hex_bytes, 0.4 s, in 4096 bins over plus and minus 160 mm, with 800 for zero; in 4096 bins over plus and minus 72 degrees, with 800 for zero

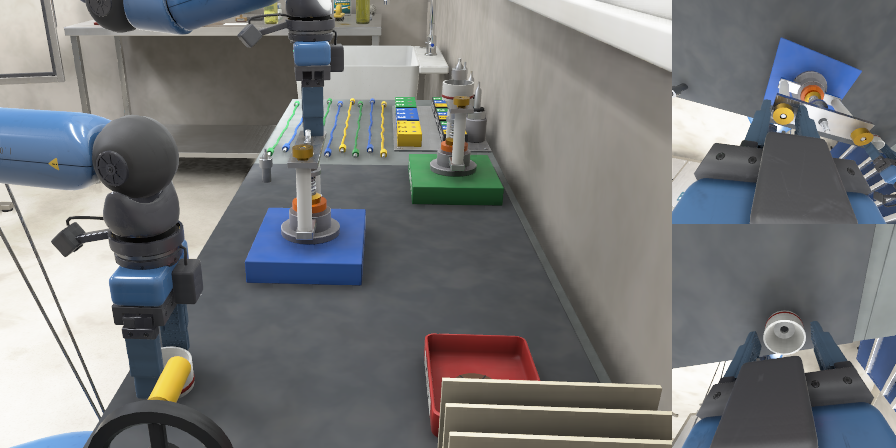R -184 398 573, 0 100 0, -7 0 -100, 73. L -37 244 958, 0 100 0, 8 0 -100, 37. Base. Camera 1288, 0 39 92, 100 1 0

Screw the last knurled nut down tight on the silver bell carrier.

80080080080080080039F8058028048018007F7FFF800800800
